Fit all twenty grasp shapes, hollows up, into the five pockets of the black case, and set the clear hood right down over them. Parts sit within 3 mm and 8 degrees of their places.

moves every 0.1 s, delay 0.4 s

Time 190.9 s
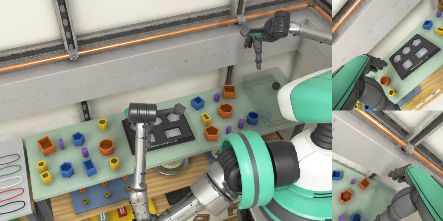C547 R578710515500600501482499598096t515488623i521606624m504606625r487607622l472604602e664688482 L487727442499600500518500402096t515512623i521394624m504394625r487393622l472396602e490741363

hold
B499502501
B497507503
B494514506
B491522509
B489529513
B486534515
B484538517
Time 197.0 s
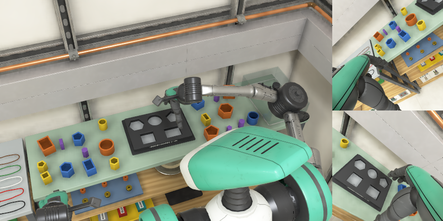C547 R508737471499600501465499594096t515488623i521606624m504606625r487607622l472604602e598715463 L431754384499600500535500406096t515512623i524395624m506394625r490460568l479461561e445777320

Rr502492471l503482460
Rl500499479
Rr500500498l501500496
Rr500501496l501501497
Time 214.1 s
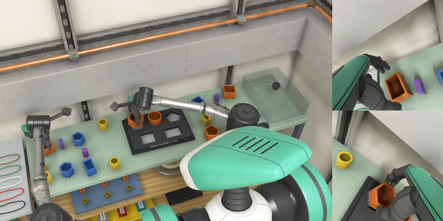C547 R473773500499600501470499595048t516514624i524577625m506577625r490543556l478542551e564733457 L392774474499600500556500417077t515499625i524408626m506408625r490460566l478461559e425741372

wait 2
R501502500 L500504501t500496500i500504500m500505500e500498499
R501506500499501499500 L500509501501500499500
R500508500 L500512500t500496500m500505500
R499508500 L500512499500500500500t500496500i500504500m500505500
R500509500 L500510499t500496500i500504500m500505500
R501509500 L500507500t500496500i500504500m500505500
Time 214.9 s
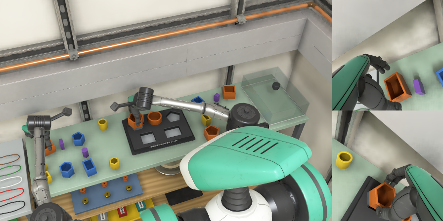C547 R473774500500600500471500596048t516514624i524577625m506577625r490543556l478542551e564733457 L392775474500600500556500417071t515497625i524410626m506411625r490460566l478461559e425740372

R501506500 L500504500t500496500i500504500m500505500
Lt500496500i500504500m500505500
Li500504500m500501500
Lt500501500i500505500
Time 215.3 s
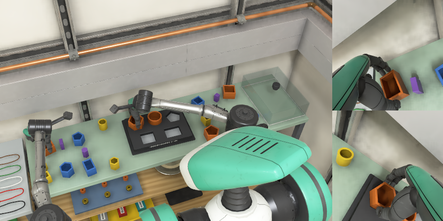C547 R473778500500600500471500596048t516514624i524577625m506577625r490543556l478542551e564735457 L392780474500600500556500417062t515492625i524415626m506417625r490460566l478461559e425742371

Li500500499m500501500
Lt500488499i499505499m500507498r500500499l501500499
Lt501473496i499510498m500513497r500500497l501500497
Lt502464493i499516498m500516496
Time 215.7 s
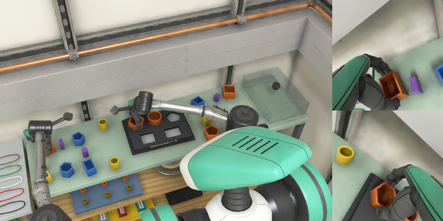C547 R473779500500600500471500596048t516514624i524577625m506577625r490543556l478542551e564735457 L392780474500600500556500417058t515491625i524419626m506418626r490460566l478461559e425742371

Rt502526495i499487498m499487497 L500498500r500500497
Rt501509499i500495499m500496499 L500493498t503465493i498518498m499519496r500500497l501499497
Rt500499500i500501500m500501500 L501486495500501500500m499519495
Rt500499500 L506477492501508500500t503465492r500500497
R500498499t500499500i500502500m500502500 L514472492501515500500r500500497l500500498
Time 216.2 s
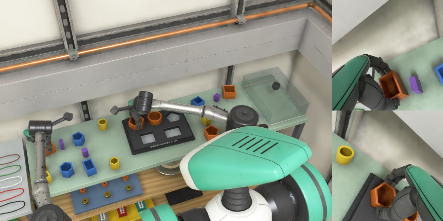C547 R473779500500600500471500596048t516514624i524577625m506577625r490543556l478542551e564735457 L392780474500600500556500417054t515489624i524420625m507420625r490460563l479461557e425742371

R500490499t500499500i500502500m500502500 L526474494500519500500
R503482499t500495500i500506500m500506500r500499501l500499501 L538479498499520500500
R515480498500502500500t500493500i500508500m500508500r500499504l500500503 L544486501500520500500i499517497r500499498l500499498
R531484496500505500500t499495500i500506500m500506500l500499504 L546490503500520500500e499497497
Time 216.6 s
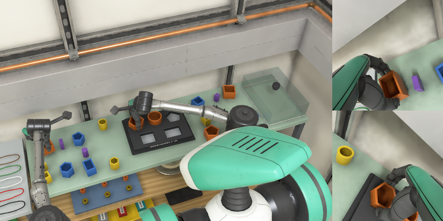C547 R473779500500600500471500596052t516512624i524579625m506579625r490543556l478542551e564735457 L393774472500600501550501413054t515490624i523421625m506421625r490460560l479460554e424740368

R546490493500506500500t499498500r500499507l501497504 L548495505500520499500e500498500
R555494492500506500500t500501500l501498504 L548496506500520499500m499518495r499499499l500499499
R559497491500506500500t500501500r500499505l501499503 L548498506500520499500
R560499490499506499500l500500503 L547500506500520500500
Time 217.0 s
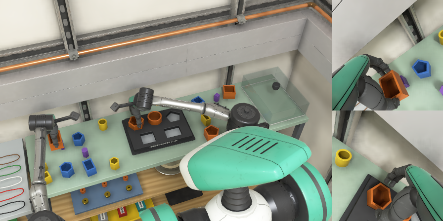C547 R477772500500600500473500596064t516506625i524586625m506586625r490542558l478541553e569732459 L408767471499600501525501403054t515489624i523420625m506421625r491460558l479460552e423739365

R560500490499506499500 L547500506500520500500r500498499
R560500490499506499500 L546501507500520500500
R560500490500506499500 L546501507500520499500
R560500491500506500500 L547502507500519499500e505502518
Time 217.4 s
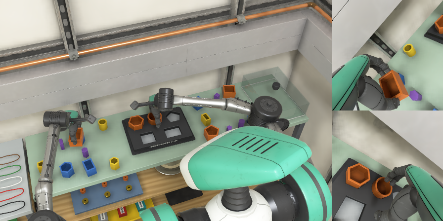C547 R498770496499600501481499598065t515506624i524587625m506587625r490540565l479539558e592732465 L428766473499600501496501400054t515489624i524420625m506421625r490459556l478459551e424739368

R560502491499506500500 L546502507500519500500e506500519
R558504491499506499500 L546502508500520500500e507501522
R547508492499505499500 L546503508500520500500e509503524
R532511494499503499500 L546504509500519500500e510504525
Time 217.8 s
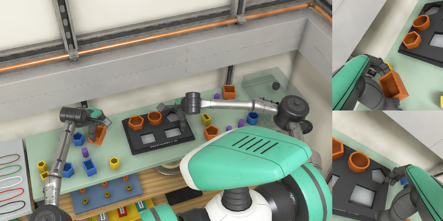C547 R522770492499600502489498599065t515506624i524587625m506587625r490540566l478539559e614733464 L446766475499600501469501405054t515489624i523420625m506421625r490457556l478458551e425741374

R516508497 L546503509500519500500
R506504499500501499500 L546505509500520500500
R501500500 L545504510500520500500
L545505510500519499500
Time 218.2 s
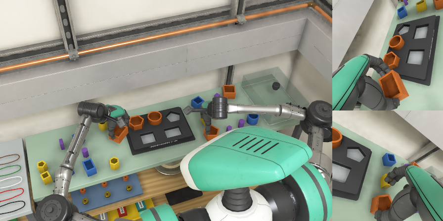C547 R543772489499600501497499600065t515506624i524587625m506587625r490540566l478539559e631734459 L465768478499600501444500417054t515489624i523420625m506421625r490457556l478458551e429742383

L546505510500519499500
L546505510500520500500e524500530
L545505511500520500500
L543505512500519500500
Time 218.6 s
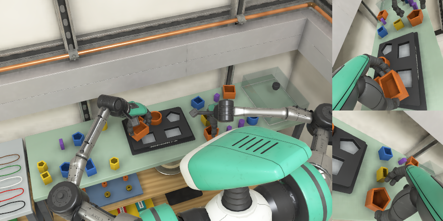C547 R546774489500600501498499600065t515506624i524587625m506587625r490540566l478539559e632735458 L484769482499600501423499436054t515489624i523420625m506421625r490457556l478458551e436744395

L535503510501515500500
L526500507501511500500
L513498504501506500500
hold
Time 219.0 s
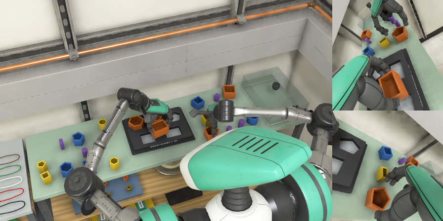C547 R546774489500600501498499600065t515506624i524587625m506587625r490540566l478539559e632735458 L502772486499600500408499460054t515489624i523420625m506421625r490457556l478458551e447744408

hold
hold
hold
hold
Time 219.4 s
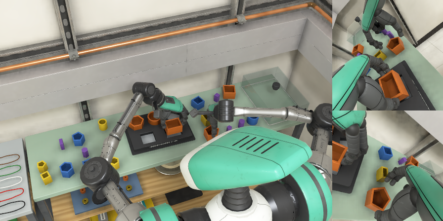C547 R546774489500600501498499600065t515506624i524587625m506587625r490540566l478539559e632735458 L511772489499600501404499473054t515489624i523420625m506421625r490457556l478458551e453744412

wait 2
R500509500t500505500i499495500m500495500 L499504499498501499500
R500518500 L499507498
R500518499499500500500i500495500m500495500 L500509499498500499500
R500510500t500504500i500495500m500495500 L500508500
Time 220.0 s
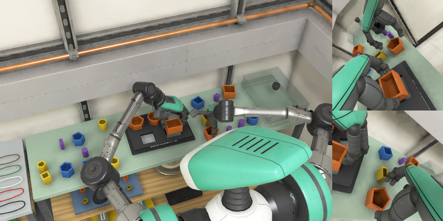C547 R546774489500600501498499600065t515506624i524587625m506587625r490540566l478539559e632735458 L511772489499600501404500473054t515489624i523420625m506421625r490457556l478458551e452744412

Rt500504500i500495500m500495500 L500509499
Rt500504500i500495500m500495500 L500510499
R500500499t500504500i500495500m500495500
Rt500499500i500495500m500498500 L500502500
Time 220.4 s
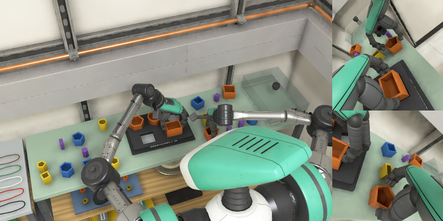C547 R546780489500600501498499600055t515511625i524581625m506581625r490540566l478539559e632737458 L511775489501600499404500473054t515489624i523420625m506421625r490457556l478458551e453746412

Rt500506499i500498499m500497499
Rt501519497i499493499m500492498r500500498l501500498
Rt502532493i499488498m500487496r500500497
Rt503533492i498485497m500485495l501501497
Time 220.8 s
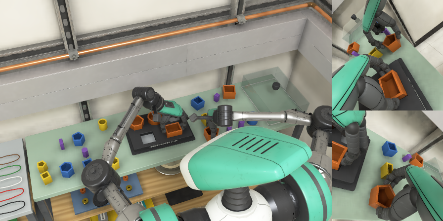C547 R546780489500600501498499600049t515512625i524576626m506577626r490540566l478539559e632737458 L511778489501600499404500473054t515489624i523420625m506421625r490457556l478458551e453747412

Rt503533491i498482496m500483495r500500497 Lt501473495i499513498m500513497
Rm500482495r500500497l501500498 Lt500491499i500504499m500505499
R500498500i498482496l500500498 L500498500t500501500i500499500m500499500
R500492500r500500497l500500498 Lt500501500i500499500m500499500
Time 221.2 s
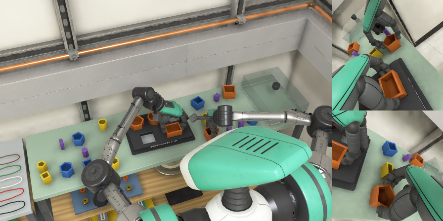C547 R546781489500600501498499600044t515516624i524576625m506576625r490540563l479540557e632737458 L511778489501600499404500473054t515489624i523420625m506421625r490457556l478458551e453747412

R500483500 Lt500501500i500498500m500498500
R499472501500497500500t502533491r500501497l500501498 L500491499t500501500i500498500m500498500
R495467503500494500500 L498483498t500505500i500494500m500494500r500501501l500501501e498489500
R482472511500493500500 L486483492500499500500i500494500m500494500r500501502
R467483519500493500500t503533491r499501498l500501498 L471490484500497500500t500502500i500496500r500501505l500501504
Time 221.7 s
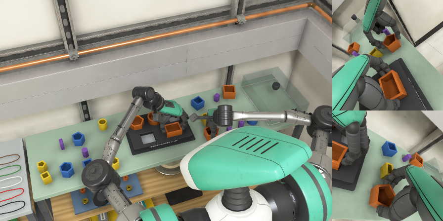C547 R546779489500600501498499600044t516516624i525575625m506576625r491540560l479540554e632736458 L511778489501600499404500473058t515492624i524419625m506419625r490457556l478458551e453747412

R456493525500493500500 L457496478500496500500r500501504l500501504
R454497526500494500500 L450498474500496500500t500498500r500501507l501501506
R455499526500494500500 L448500472500497500500e468502463
R456500526501493501500r500502500 L449499471500497500500r500501505l501501504e471500462
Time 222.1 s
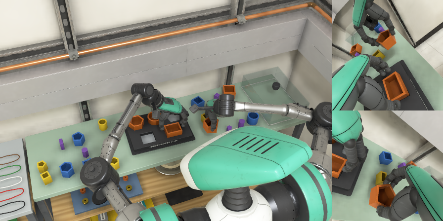C547 R539767493500600500489500599044t515516624i525575625m506576625r490541557l479541552e627732460 L506772486500600499404500471069t515496624i524412625m506412625r490458558l478460552e448745409

R456502526501493501500 L449499471500496500500r500500502l500500502e475499462
R459505525501493501500 L448500472499496500500e479499462
R472513516501495501500 L447500472499496500500
R488519507501496501500 L448500471499497500500
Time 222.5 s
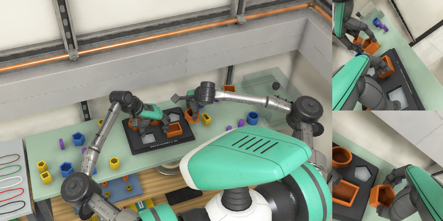C547 R523766502501600499481501598044t515516624i525575625m506576625r490542556l478542551e609732465 L488772477500600500406500467068t515495624i524412625m506412625r490459564l479461558e435746394

R499514502 L449499472500497501500
R501505500 L450500472500497501500
L449501471500496500500
L449502472500496500500
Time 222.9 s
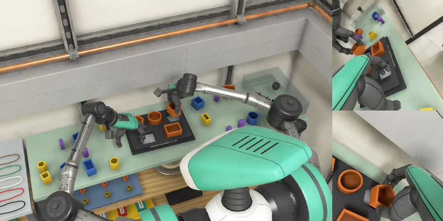C547 R509770511500600499473501596044t515516624i525575625m506576625r490543556l478542551e599733466 L466772465501600499408500462067t515495624i524412625m506412625r490460566l479461559e428745378

L458503477500497500500e495493476
L471504484
L485503491499499501500
hold
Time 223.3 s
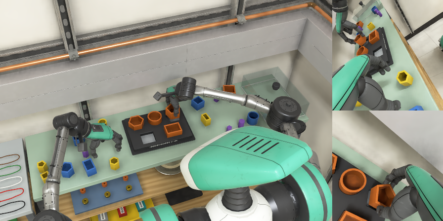C547 R509772511500600500471500596044t515516624i525575625m506576625r490543556l478542551e599734466 L445773454500600500410500457067t515494624i524412625m506412625r490460566l479461559e424745365

hold
L500499500500500500500
R500500500 L500500500t500497500i500503500m500503500
R501503500 L500502500t500495500i500505500m500505500
